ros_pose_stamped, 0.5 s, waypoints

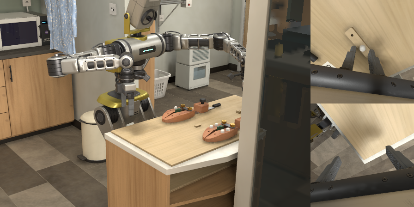R 307 -337 109, 0 0 -100, 87 -49 0, 106. L 562 219 52, 1 -1 -100, -50 86 -1, 30. Base. Camera 1502 -1495 712, -63 70 -33, 74 67 1
right_pose: {position: {x: 0.3070, y: -0.3375, z: 0.1093}, orientation: {x: -0.862, y: -0.507, z: 0.000, w: 0.001}}
right_gripper: {position: 0.1062}
left_pose: {position: {x: 0.5619, y: 0.2188, z: 0.0519}, orientation: {x: -0.260, y: 0.966, z: -0.003, w: 0.002}}
left_gripper: {position: 0.0296}
base: {forward: 0.0000, left: 0.0000, turn_left: 0.000}

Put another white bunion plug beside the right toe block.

right_pose: {position: {x: 0.3071, y: -0.3374, z: 0.1092}, orientation: {x: -0.862, y: -0.507, z: 0.000, w: 0.001}}
left_pose: {position: {x: 0.5612, y: 0.2185, z: 0.0332}, orientation: {x: -0.260, y: 0.966, z: -0.003, w: 0.002}}
